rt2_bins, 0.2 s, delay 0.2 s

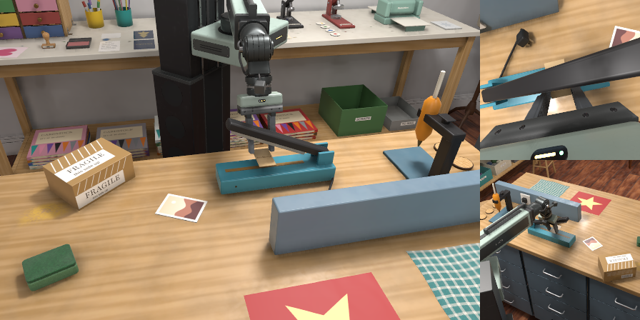R 424 -475 976, 22 -21 -95, -70 -71 0, 44. Camera 836 -1251 1550, -43 70 -58, 84 54 2

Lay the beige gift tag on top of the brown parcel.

0 128 128 128 128 128 128 161
